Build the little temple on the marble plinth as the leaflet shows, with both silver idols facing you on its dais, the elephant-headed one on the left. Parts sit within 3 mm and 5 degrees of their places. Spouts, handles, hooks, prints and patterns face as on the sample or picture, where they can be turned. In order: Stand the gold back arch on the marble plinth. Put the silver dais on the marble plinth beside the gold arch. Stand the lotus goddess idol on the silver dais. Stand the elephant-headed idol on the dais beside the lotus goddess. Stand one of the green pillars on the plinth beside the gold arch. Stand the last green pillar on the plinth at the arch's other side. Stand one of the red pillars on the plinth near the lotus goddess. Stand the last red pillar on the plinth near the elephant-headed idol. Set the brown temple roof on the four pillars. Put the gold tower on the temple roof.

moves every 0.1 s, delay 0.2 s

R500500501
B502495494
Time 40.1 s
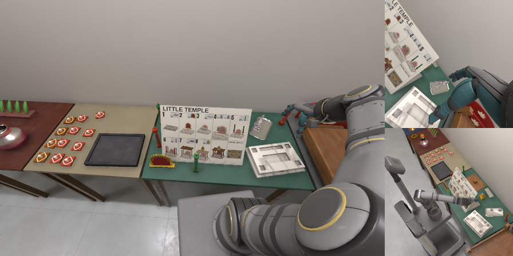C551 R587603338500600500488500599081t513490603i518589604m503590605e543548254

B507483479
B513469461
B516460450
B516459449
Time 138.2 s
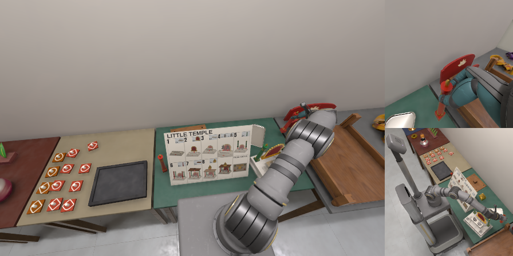C551 R640654387462582542582509557006t513524604i513548605m506538552e580586305

R513491440494494505500
R509499438493493506500
R503509437493492507500
R499516440493492508500
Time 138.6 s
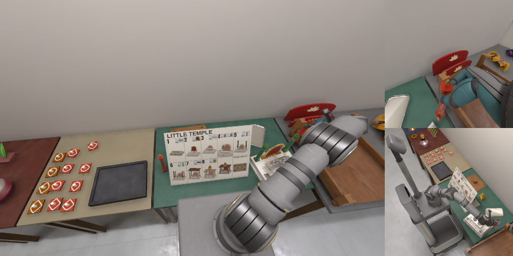C551 R645649368456582535578516561006t513524604i513548605m506538552e583581297

R496520449494493508500
R495520461496495507500
R496519476497497505500
R497516488
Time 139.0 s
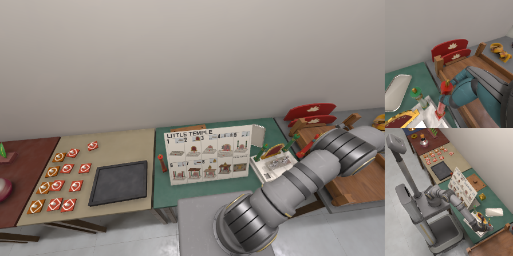C551 R645654349446581525571526566006t513524604i513548605m506538552e586580292

R499511496499499501500
hold
hold
hold
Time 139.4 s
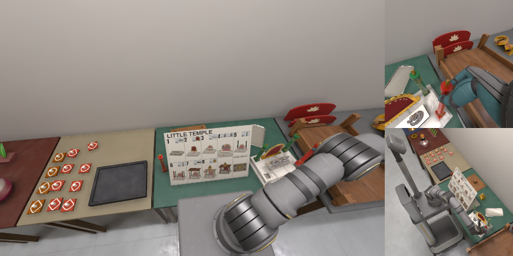C551 R644659344443579523568530567006t513524604i513548605m506538552e587582292

hold
hold
R499499501
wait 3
R499503502500499500500
R499505502500498500500
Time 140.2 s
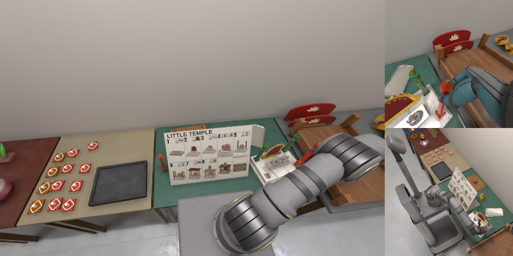C551 R644659344443579523568530567006t513524604i513548605m506538552e587582292

R499506502
R500504502
R501502503
R502501504
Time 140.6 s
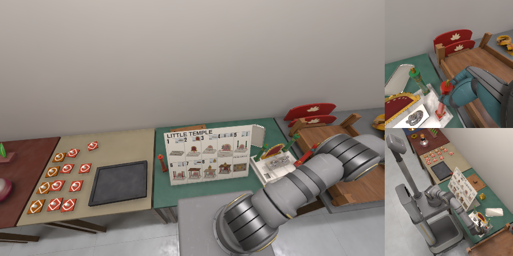C551 R644661345443579522567530568006t513524604i513548605m506538552e588583292

R501500504
R501501503
R499502501500500499500
R497504498502500497500
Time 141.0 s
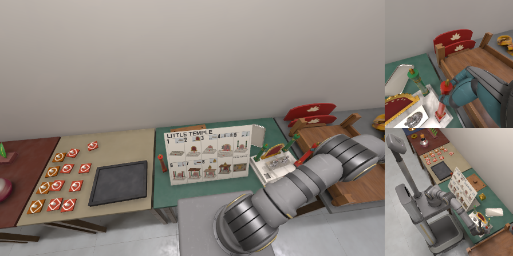C551 R645661346443579522567530568006t513524604i513548605m506538552e588584292

R492503492507500493500
R486502486512500489500
R481501481515500485500
R479502480515500484500e491472472
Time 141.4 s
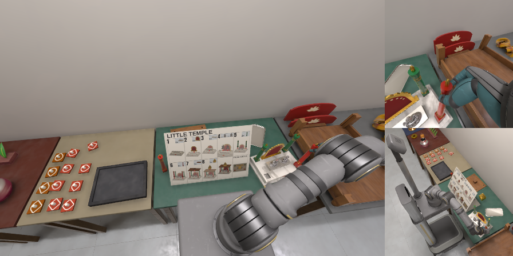C551 R643662344448581527569521570006t513524604i513548605m506538552e587580289

R484503484511500488500
R490502491
hold
hold
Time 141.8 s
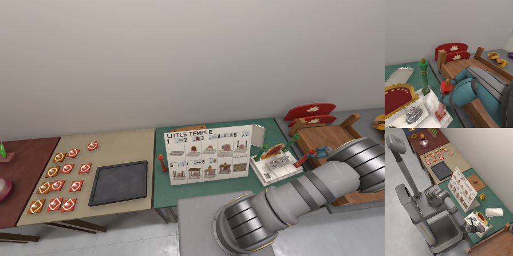C551 R638663339459583538570502571006t513524604i513548605m506538552e585574282

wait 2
Rt500506499i501495499
Rt501500500i500499500
Rt500499500i500501500
Rt500498500i500501500
Rt500498500i500502500
Rt500497500i500503500
